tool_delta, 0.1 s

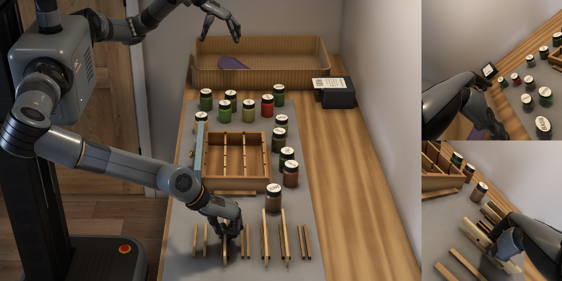R 20 989 1088, 6 100 0, 99 -6 11, 3, tips 17 36 124, 24 56 125, 6 54 126, -13 40 66. L 16 778 1832, 0 100 0, -100 0 5, 96, tips 17 13 122, 29 -106 123, 6 -107 125, -18 -107 121. Camera 1034, -1 55 84, 100 2 0

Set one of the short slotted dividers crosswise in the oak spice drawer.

R500500501500500500498t505532483i499485492m500487490r500500497 L500500500
